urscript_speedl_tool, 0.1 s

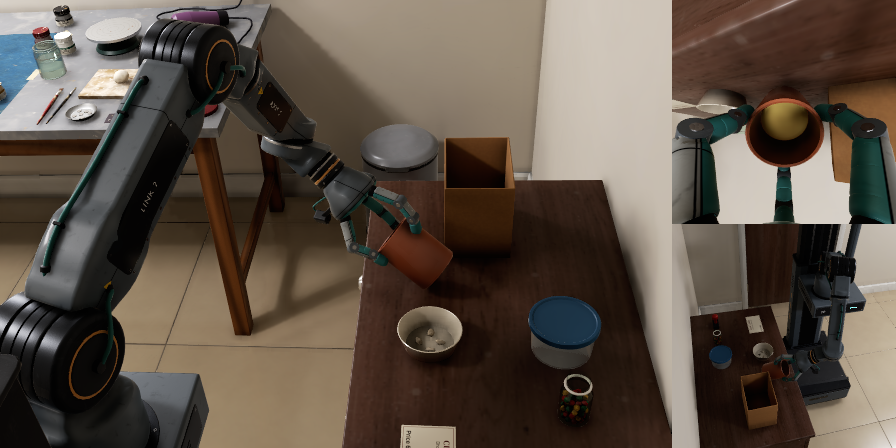R 38 836 1026, 68 64 -36, 68 -37 63, 73, tips 0 -45 146, 40 23 146, -36 21 146. Camera 921, -5 61 79, 100 8 0

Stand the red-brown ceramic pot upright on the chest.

speedl(in_tool([-0.052, 0.033, 0.018, 0.32, 0.59, -0.12]), a=5)
rq_move(151)
set_thumb([0.000, 0.000, 0.000])
set_index([0.000, 0.000, 0.000])
set_middle([0.000, 0.000, 0.000])
